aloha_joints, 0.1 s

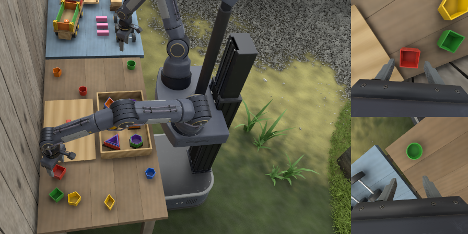R joints 18 19 -28 118 -11 32 -6, 299 -438 131, 0 0 -100, 48 88 0, 59. L joints 6 70 -4 44 -18 64 -30, 659 264 67, 0 0 -100, 52 85 0, 68. Torso joints 519. Base. Camera 482 1043 1439, -23 -58 -79, -97 19 14
[0.097, 1.225, -0.063, 0.773, -0.322, 1.124, -0.530, 0.62, 0.310, 0.324, -0.493, 2.058, -0.190, 0.559, -0.112, 0.54, 0.519, 0.000, 0.000, 0.000]

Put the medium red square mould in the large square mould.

[0.107, 1.256, -0.065, 0.765, -0.324, 1.098, -0.531, 0.62, 0.310, 0.324, -0.493, 2.058, -0.190, 0.559, -0.112, 0.54, 0.519, 0.000, 0.000, 0.000]
